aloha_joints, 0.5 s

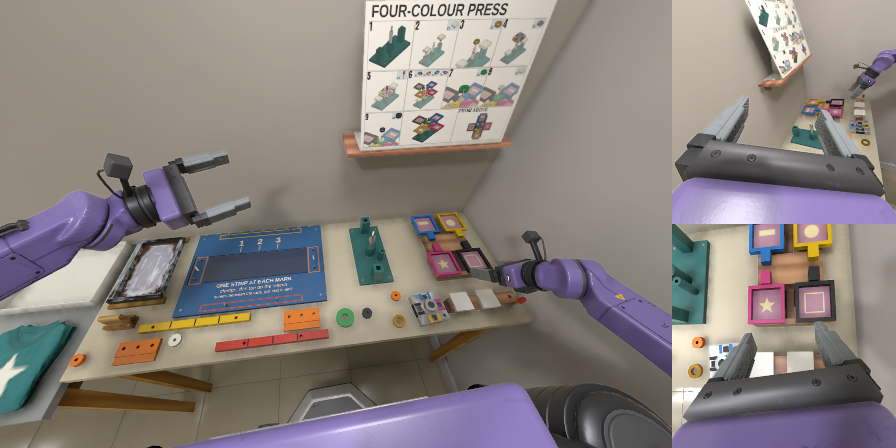R joints 93 122 69 125 67 46 -14, 386 -496 966, 58 6 -81, 11 -99 0, 82. L joints 147 77 38 125 14 -25 74, 491 134 1274, 44 -90 -7, -83 -37 -42, 94. Torso joints 827. Base. Head -8 49. Camera 127 -11 1540, 65 -10 -75, -14 -99 0
[2.569, 1.346, 0.661, 2.186, 0.236, -0.437, 1.294, 1.00, 1.615, 2.126, 1.201, 2.177, 1.172, 0.799, -0.246, 0.87, 0.827, 0.000, 0.000, 0.000, -0.145, 0.855]

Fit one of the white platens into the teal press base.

[2.570, 1.347, 0.661, 2.187, 0.235, -0.437, 1.294, 1.00, 1.563, 2.146, 1.130, 2.154, 1.040, 0.834, -0.104, 0.87, 0.827, 0.000, 0.000, 0.000, -0.144, 0.856]
